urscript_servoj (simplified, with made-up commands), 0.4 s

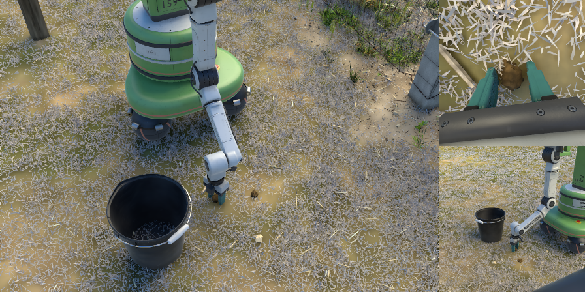R joints -3 -9 4 68 1 -59 63, 573 -78 12, 0 0 -100, 91 42 0, 46. Torso joints 8. Camera 1576 -503 1534, -61 27 -74, 41 91 -1
servoj([-0.0459, -0.1489, 0.0775, 1.1839, 0.0153, -1.0369, 1.0944])
rq_move(131)
set_torso([0.008])

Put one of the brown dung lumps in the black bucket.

servoj([-0.0459, -0.1486, 0.0776, 1.1824, 0.0152, -1.0357, 1.0943])
rq_move(153)
